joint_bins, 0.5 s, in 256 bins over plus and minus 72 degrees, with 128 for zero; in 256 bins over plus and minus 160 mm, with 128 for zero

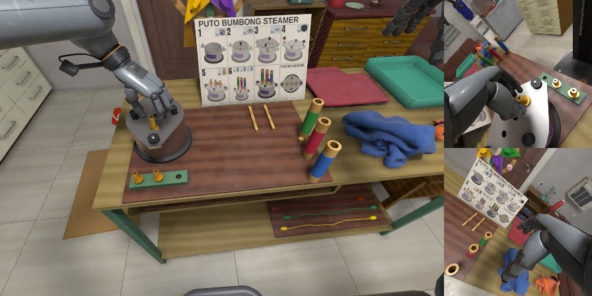R joints 50 122 -26 119 110 -66 29, 495 -381 1162, 0 0 -100, 100 0 0, 96, tips 17 -13 122, 29 106 123, 6 107 125, -18 107 121. L joints 103 68 -97 94 143 -69 -72, 549 156 965, 1 7 -100, 27 96 7, 27, tips 17 -25 123, 25 -69 125, 6 -68 124, -15 -68 121. Torso joints 578. Camera 127 -5 1327, 64 -4 -77, -6 -100 0

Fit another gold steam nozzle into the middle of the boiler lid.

128 127 128 127 128 127 128 255 128 128 128 128 128 128 128 128 128 128 128 128 130 146 132 152 131 126 110 91 128 131 129 128 125 128 128 126 128 128 125 128 127
